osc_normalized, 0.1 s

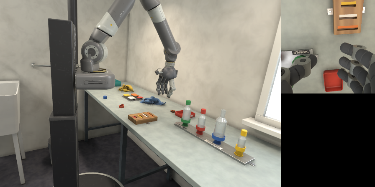R 513 21 211, 0 5 -100, -16 98 5, 44, tips 0 -34 176, 30 32 178, 0 33 178, -30 32 178. Base. Camera 22 -997 482, 29 92 -25, 96 -28 7

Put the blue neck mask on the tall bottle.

[-0.071, 0.125, -0.026, 0.000, 0.000, 0.000, 0.43, 0.000, 0.000, 0.000, 0.000, 0.000, 0.000, 0.000, 0.000, 0.000, 0.000, 0.000, 0.000, 0.000, 0.000, 0.000]
